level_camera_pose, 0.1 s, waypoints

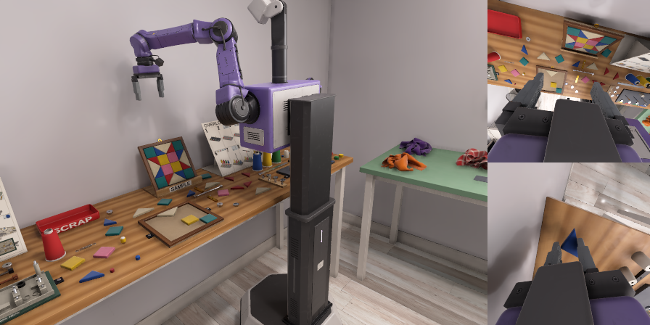R 220 525 1977, 0 100 0, 96 0 -28, 33. L -399 127 1265, 0 100 0, 71 0 70, 94. Base. Camera 577, -2 33 94, 100 5 0
R555631744500600500596500472033 L400532566500600500571500570094 B500500500

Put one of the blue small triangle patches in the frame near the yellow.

R554617738500600500596500472026
